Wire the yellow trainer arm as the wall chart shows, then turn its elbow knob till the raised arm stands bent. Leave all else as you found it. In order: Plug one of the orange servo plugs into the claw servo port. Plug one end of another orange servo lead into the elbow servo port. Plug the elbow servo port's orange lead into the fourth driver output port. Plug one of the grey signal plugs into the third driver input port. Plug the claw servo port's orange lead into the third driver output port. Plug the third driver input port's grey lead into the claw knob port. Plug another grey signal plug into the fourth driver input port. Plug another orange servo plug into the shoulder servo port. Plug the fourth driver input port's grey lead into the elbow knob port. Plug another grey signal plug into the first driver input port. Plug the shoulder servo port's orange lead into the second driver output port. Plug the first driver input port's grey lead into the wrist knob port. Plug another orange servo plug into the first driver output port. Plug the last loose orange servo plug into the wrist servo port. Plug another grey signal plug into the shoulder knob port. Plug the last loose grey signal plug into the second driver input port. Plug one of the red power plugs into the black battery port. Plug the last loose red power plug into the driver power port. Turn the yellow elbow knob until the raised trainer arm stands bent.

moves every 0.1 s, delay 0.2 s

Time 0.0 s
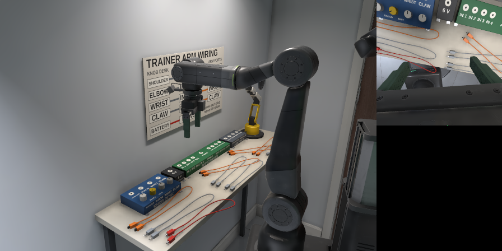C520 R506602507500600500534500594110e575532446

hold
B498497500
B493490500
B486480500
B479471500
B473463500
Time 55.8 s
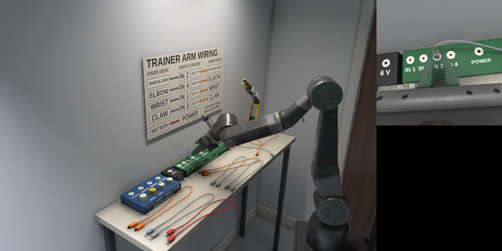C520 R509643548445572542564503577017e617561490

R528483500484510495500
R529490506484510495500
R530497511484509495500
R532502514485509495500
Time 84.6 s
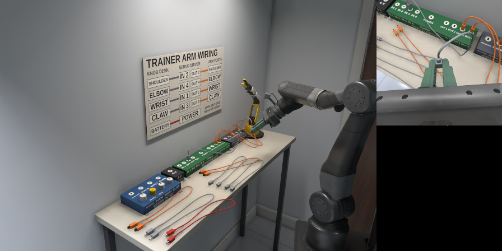C520 R573623569428568513514496599011e642559475

R454489509500506501500
R457496495500506501500
R460503479500506501500
R462508466500506501500
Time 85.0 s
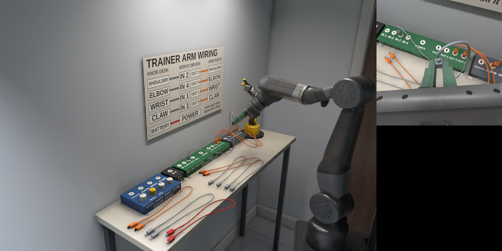C520 R552617577429568519523496597011e637559485

R463509460500506501500
R463510460500506501500
R463510460499506501500
R464508459499506501500
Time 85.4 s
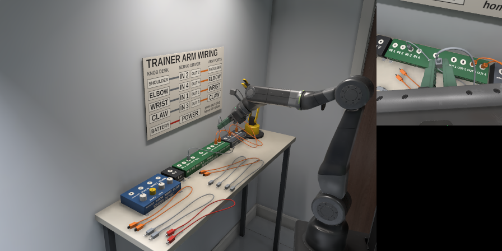C520 R537619567431567525531497595011e639559484

R466507457499506501500
R466507457500506501500
R467507457500506501500
R467508457499506501500
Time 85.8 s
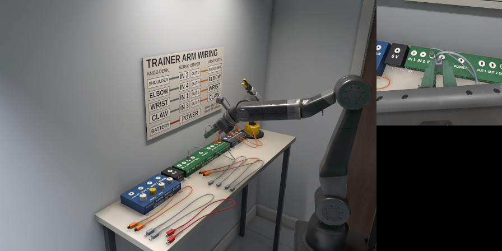C520 R520623547433567532541498591011e636559485

R469509456499506501500
R470509456499506501500
R471510456499506501500
R470512457499505501500
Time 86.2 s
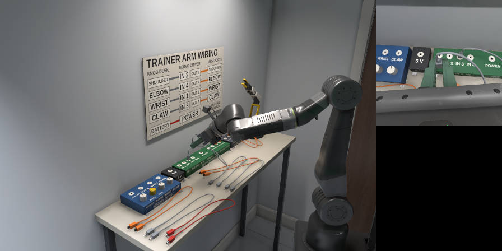C520 R505627528436567538550498587011e627559486

R468516462499505500500
R466520470499505500500
R466524484499504501500
R468524498500503501500
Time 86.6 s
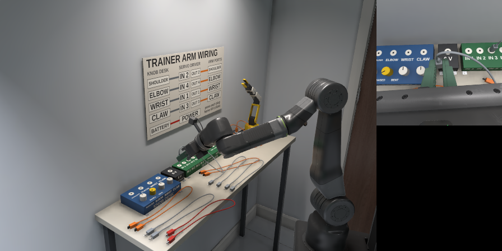C520 R492632509439567543557499582011e612562482

R472520510
R477515515
R484509514
R490504510
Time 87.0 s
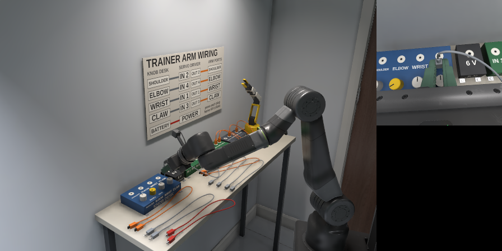C520 R477643506441567546561500579011e595567480

R496501505
hold
hold
R501499500
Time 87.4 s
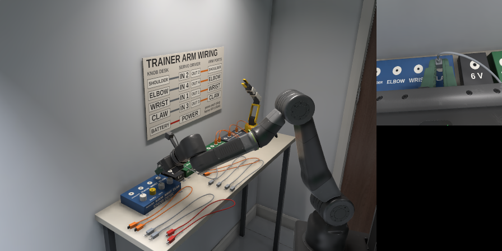C520 R472646511441567545561500579011e590570481

hold
hold
hold
R502498500
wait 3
R500502502
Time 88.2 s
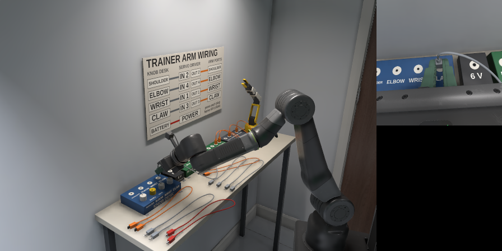C520 R472645511441567545561500579011e590570481

R499504503499500499500
R500504502
R501504500
R501506500
R501509500
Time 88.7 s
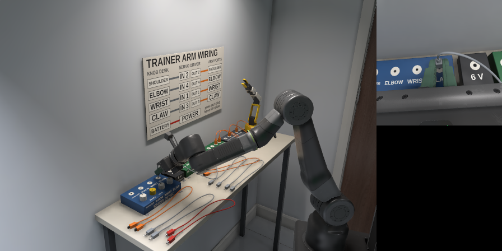C520 R471647511442568545561500579011e589570481

R502512500
R502511500
R502510500
hold
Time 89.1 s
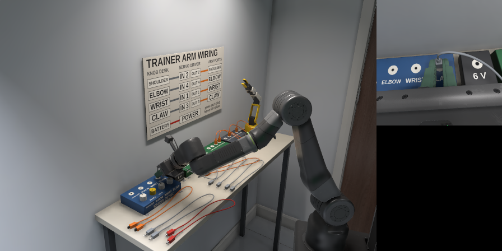C520 R471649511441567545561500579011e588571481

R502502501
R502499501
R502498501
hold
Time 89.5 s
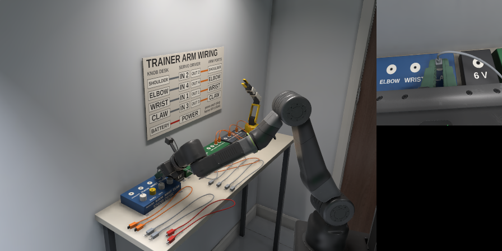C520 R471651511441567545561500580011e587571481

hold
R502498500500500500514
R502498500500500500506
hold
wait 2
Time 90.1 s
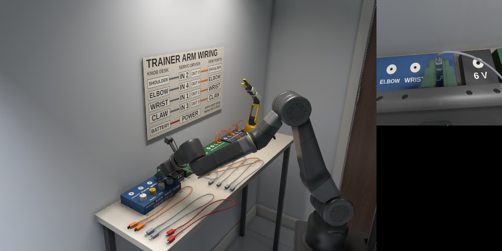C520 R471651511441567545560500580011e587571481

hold
hold
hold
R505495498
R509490494499501500500
